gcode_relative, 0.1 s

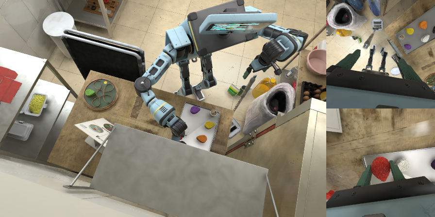R 539 -445 898, 0 -1 -100, -82 57 -1, 49. L 430 40 1203, 0 0 -100, 0 -100 0, 110. Base. Camera 798 -651 2247, -32 14 -94, 37 93 1

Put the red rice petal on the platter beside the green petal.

T1 G91 G1 X-24.1 Y-16.9 Z0.2 A0.0 B-0.1 C4.3 S44.0
